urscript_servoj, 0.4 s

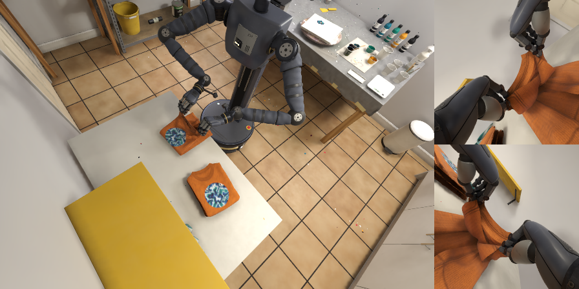R joints 71 25 -117 111 -21 -83 93, 539 -30 100, 69 -8 -72, 69 39 61, 0, tips 13 48 123, 22 47 124, 1 53 126, -13 47 122, -28 49 109. L joints 33 49 -69 112 -34 -35 70, 559 125 93, 69 -8 -72, -57 54 -61, 0, tips 15 -52 119, 22 -60 126, 2 -52 124, -12 -49 122, -28 -51 110. Torso joints 706. Base. Camera 1002 461 1040, -42 -21 -89, -65 74 13
servoj([1.2347, 0.4323, -2.0410, 1.9440, -0.3730, -1.4525, 1.6301]) # right
rq_move(255) # right
set_thumb([0.013, 0.048, 0.123]) # right
set_index([0.022, 0.047, 0.124]) # right
set_middle([0.001, 0.053, 0.126]) # right
set_ring([-0.013, 0.047, 0.122]) # right
set_little([-0.028, 0.049, 0.109]) # right
servoj([0.5838, 0.8597, -1.2058, 1.9492, -0.5959, -0.6089, 1.2229]) # left
rq_move(255) # left
set_thumb([0.015, -0.052, 0.119]) # left
set_index([0.022, -0.060, 0.126]) # left
set_middle([0.002, -0.052, 0.124]) # left
set_ring([-0.012, -0.049, 0.122]) # left
set_little([-0.028, -0.051, 0.110]) # left
set_torso([0.706])
set_base([0.000, 0.000, 0.0000])

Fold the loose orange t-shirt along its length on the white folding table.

servoj([1.2194, 0.4263, -2.0500, 1.9387, -0.4025, -1.4691, 1.6366]) # right
set_thumb([0.020, 0.081, 0.103]) # right
set_index([0.018, 0.029, 0.115]) # right
set_middle([0.005, 0.040, 0.120]) # right
servoj([0.5625, 0.8598, -1.1993, 1.9484, -0.6419, -0.6077, 1.2469]) # left
set_thumb([0.020, -0.074, 0.106]) # left
set_index([0.020, -0.035, 0.115]) # left
set_middle([0.004, -0.044, 0.120]) # left
set_ring([-0.013, -0.050, 0.122]) # left
set_torso([0.705])
